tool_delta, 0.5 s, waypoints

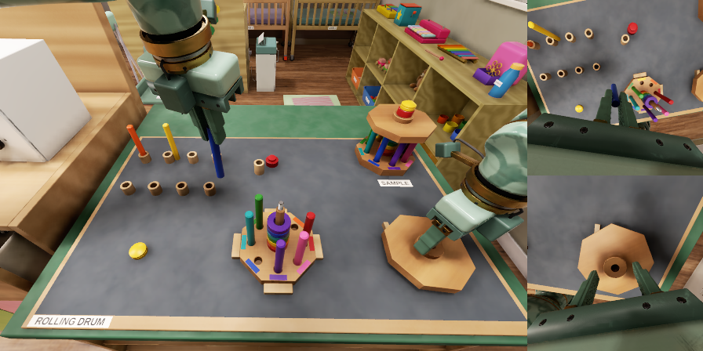R 302 365 195, -1 100 0, 91 1 41, 60. L -79 212 292, 7 98 17, 91 0 -41, 13. Base. Head 0 46. Camera 439, 0 73 69, 100 0 0

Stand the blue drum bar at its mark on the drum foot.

R500500500 L438596468499499500487 B500500500
